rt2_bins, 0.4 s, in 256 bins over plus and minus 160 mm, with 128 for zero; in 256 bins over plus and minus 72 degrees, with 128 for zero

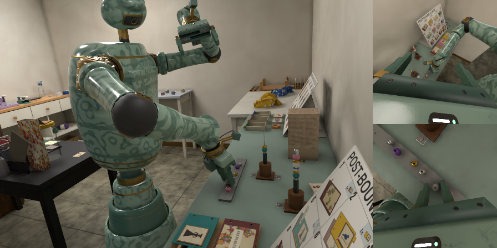R 433 -173 812, 27 25 -93, 65 -76 -2, 28. L 364 -66 1251, 26 -79 -56, -96 -22 -15, 110. Base. Camera 483 -941 1232, -21 94 -27, 98 18 -11

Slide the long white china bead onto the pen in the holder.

0 128 128 126 128 128 128 190 128 128 128 128 128 128 0 128 128 128
